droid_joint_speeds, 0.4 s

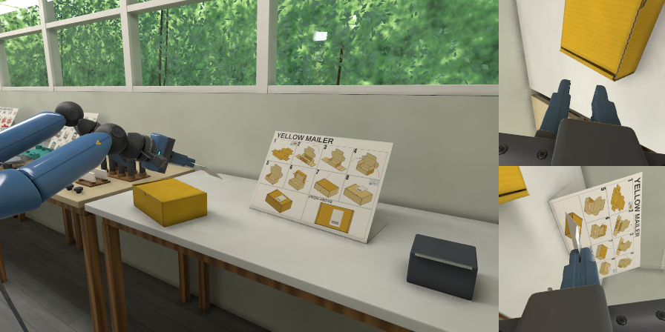R joints -25 -5 113 -35 -47 -54, 575 -89 211, 93 -3 -37, 37 -1 93, 0. L joints 0 -10 126 0 -70 -92, 514 212 180, 71 -1 -71, -71 3 -71, 28. Torso joints 736. Base. Camera 112 -851 405, 66 72 -23, 74 -67 1

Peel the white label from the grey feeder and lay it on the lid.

[0.01, 0.01, -0.01, 0.01, 0.01, -0.01, 1.00, -0.01, 0.01, -0.01, -0.01, 0.00, 0.01, 0.70, 0.000, 0.001, -0.001, -0.001]
